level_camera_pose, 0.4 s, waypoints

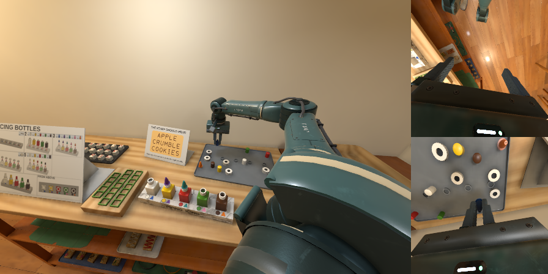R 64 406 611, 2 99 11, -99 0 15, 13. L -318 238 -13, 0 100 0, -67 0 -74, 110. Base. Head -48 31. Camera 518, 0 52 85, 100 0 0
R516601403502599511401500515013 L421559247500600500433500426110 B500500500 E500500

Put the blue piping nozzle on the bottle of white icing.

R489593379502599510402500518000 L421560247
